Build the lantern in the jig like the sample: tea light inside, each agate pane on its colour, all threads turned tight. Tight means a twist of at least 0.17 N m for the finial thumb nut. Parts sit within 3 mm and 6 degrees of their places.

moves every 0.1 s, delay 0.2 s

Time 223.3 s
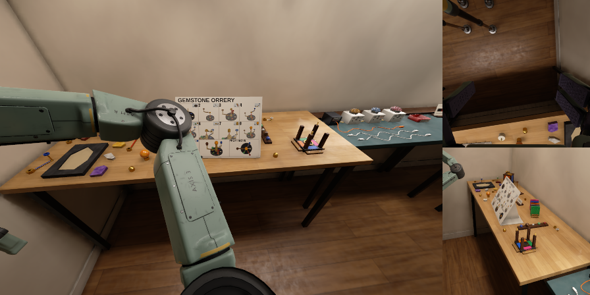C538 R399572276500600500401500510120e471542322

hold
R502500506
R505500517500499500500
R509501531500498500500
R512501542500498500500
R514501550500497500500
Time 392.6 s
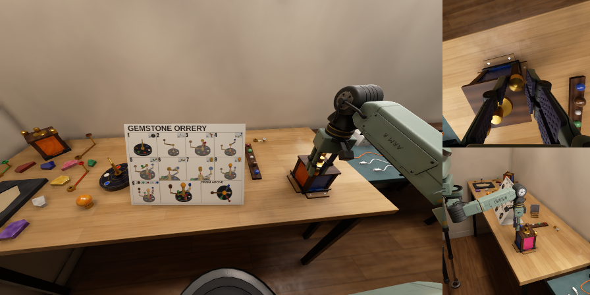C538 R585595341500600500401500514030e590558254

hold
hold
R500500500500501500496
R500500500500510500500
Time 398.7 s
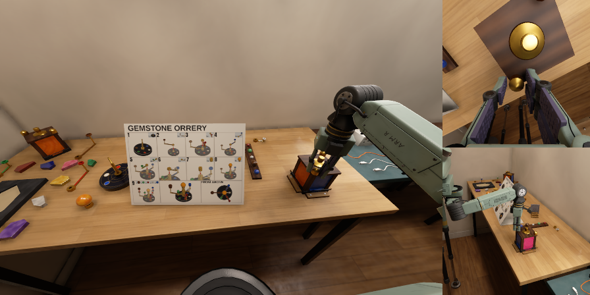C538 R585595342500600500590500457030e590554254

R500500501500445500500
R500500500500449500500
R500501500500459500500e501504502
R500500500500473500500e499496499
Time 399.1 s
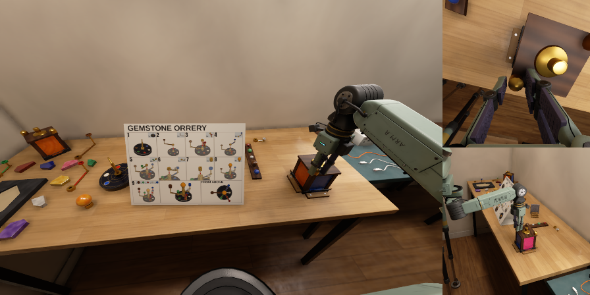C538 R585594341500600500593500536030e589554254

R500499500500486500500
hold
hold
hold
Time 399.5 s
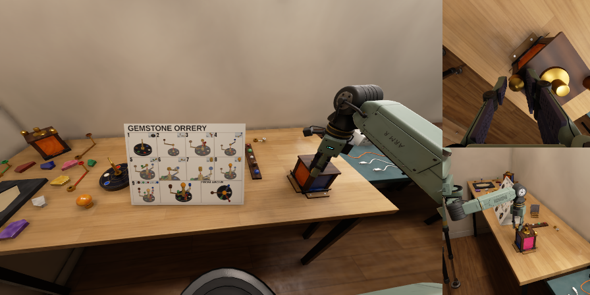C538 R585594342500600500562500579030e590555254

R500500500500501500470
hold
hold
hold
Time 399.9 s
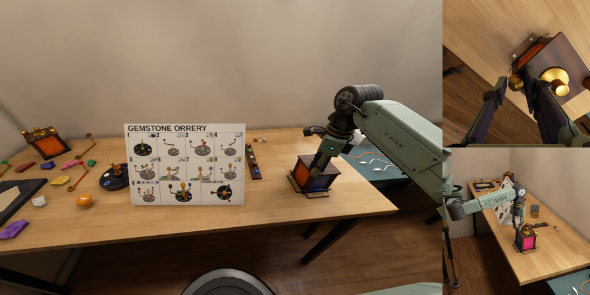C538 R585595342500600500562500578028e590555254

hold
hold
hold
hold
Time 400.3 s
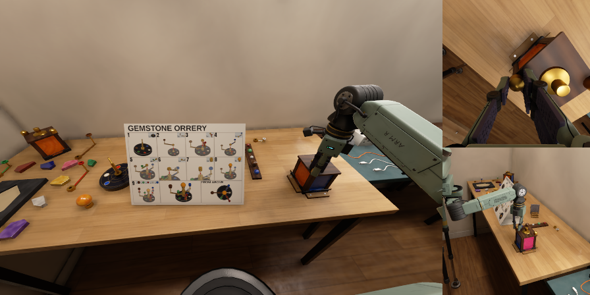C538 R585595341500600500562500578022e590555254

R501500500500504499500
R501500500500514499500
R501500500500527499500
R501500500500542499500
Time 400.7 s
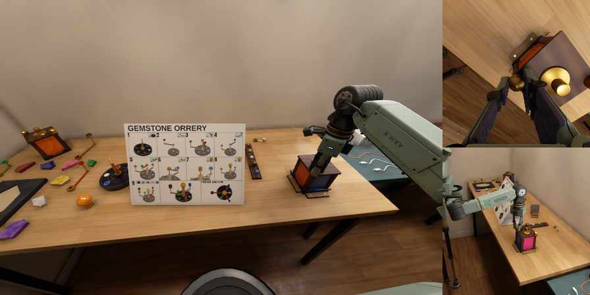C538 R585595341500600500564500577022e590555254

R501500500500553499500
R501500500500557499500
R501500500500556499500
R500500500500557499500
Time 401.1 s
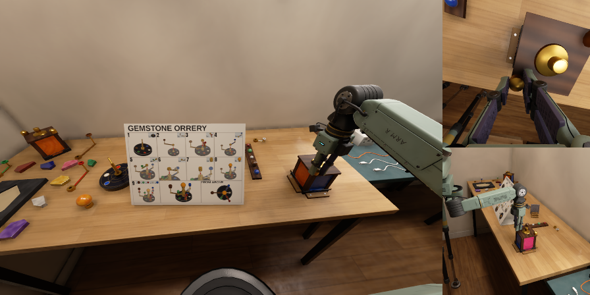C538 R585595342500600499595501532022e588551253

R500500500500556499500e498495498
R500500500500556499500
R500500500500557499500e500501500
R500500499500556499500e500500500
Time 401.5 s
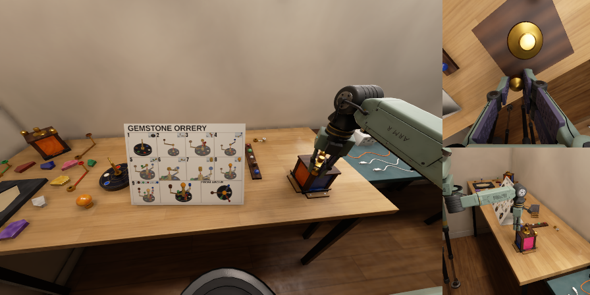C538 R585595342499600500582500443022e587546252

R500500499500556499500e500500500
R500500499499556500500e500499501
R500500500499552500500
R500500500499541500500e499498501
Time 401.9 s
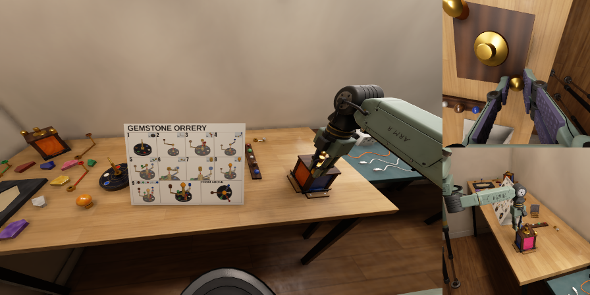C538 R585595342500600501514500401022e587546252

R500500500499528500500e503508502
R500500500499514500500
hold
hold
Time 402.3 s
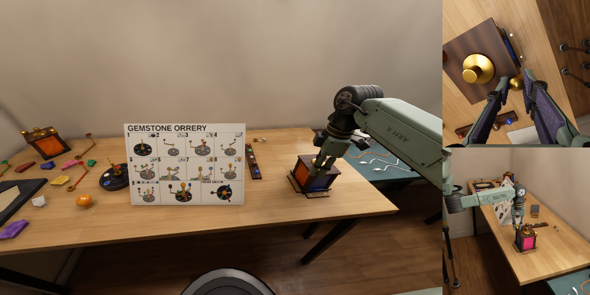C538 R585595342500600500466500406022e587547252

R500500499500501500538
hold
hold
hold
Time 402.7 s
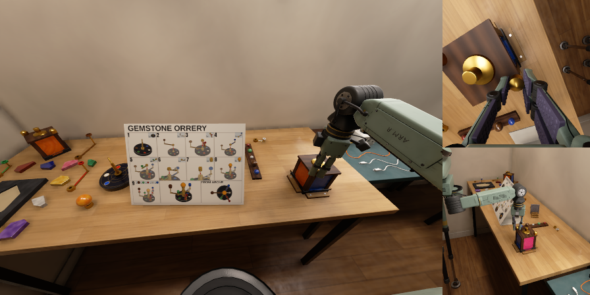C538 R585595341500600500462501408024e587547252

hold
hold
hold
hold
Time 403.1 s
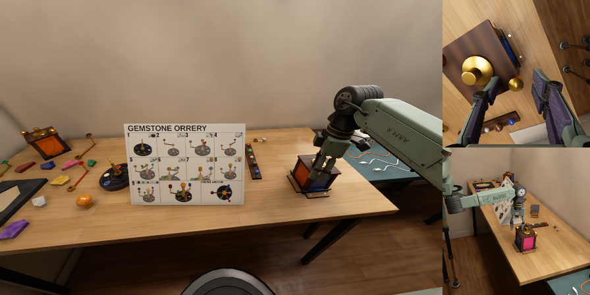C538 R585595341500600500461500408056e587547252

R500500501
R500493501
R500484500
R500472499e496492504
R499462499e498497508
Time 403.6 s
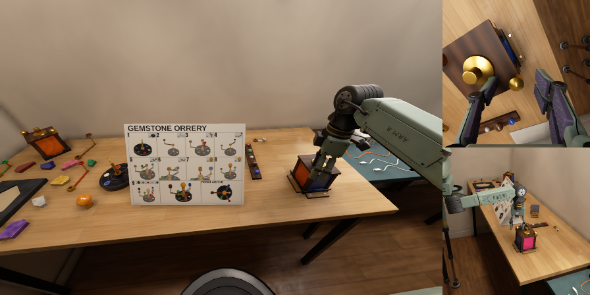C538 R585594342500600500461500408060e587546252

R499459495e499499506
R499460490e498495502
R499466485e499497497
R498474483e500498494
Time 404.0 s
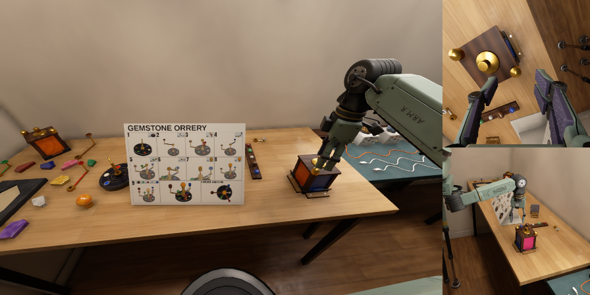C538 R585579341500600500462500408060e586544254

R499483484
R499487487e500500495
R499491491e501503498
R500495495
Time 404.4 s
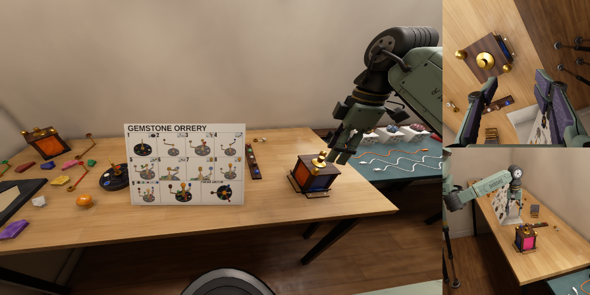C538 R584567334500600500461501408060e585543251

R500498497
hold
hold
hold
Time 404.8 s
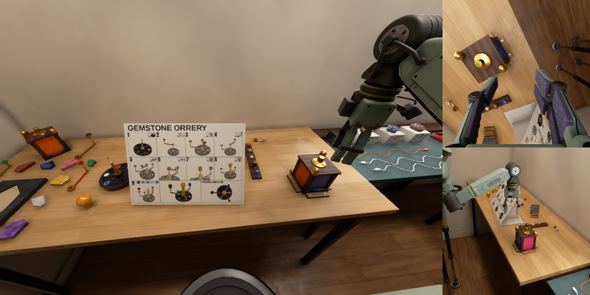C538 R584564331500600500462500408060e586544250

hold
hold
hold
hold
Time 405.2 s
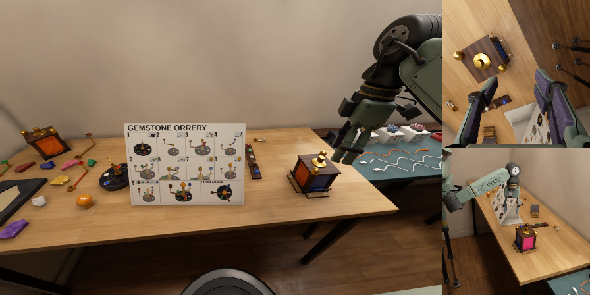C538 R584564331500600500462500408060e586544250

hold
hold
hold
hold
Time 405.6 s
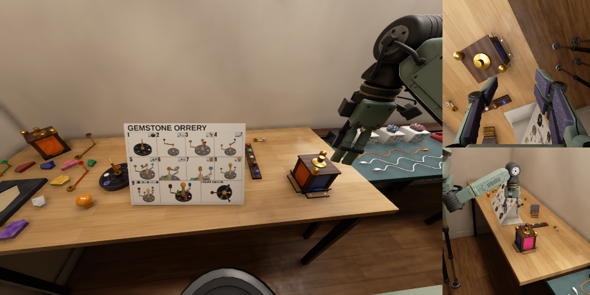C538 R584565331500600500462500408060e586543250

done
